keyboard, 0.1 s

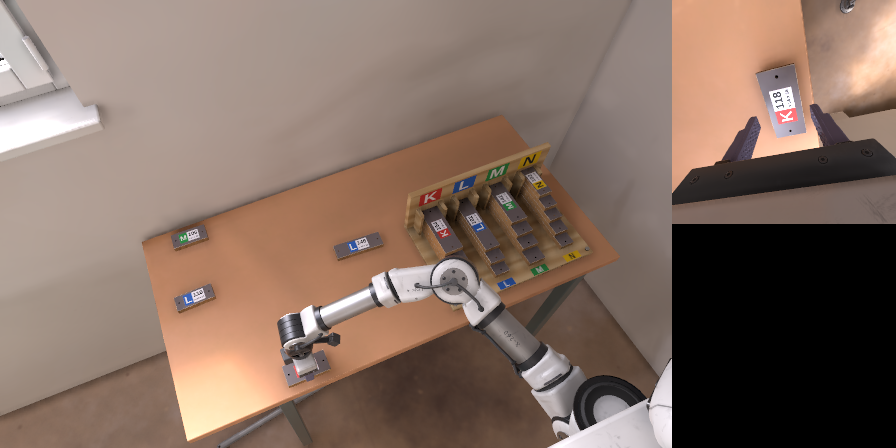R -139 1261 388, 0 100 0, 37 0 -93, 70. Base. Camera 1322, -4 84 54, 100 5 0

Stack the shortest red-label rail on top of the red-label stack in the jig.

> f7
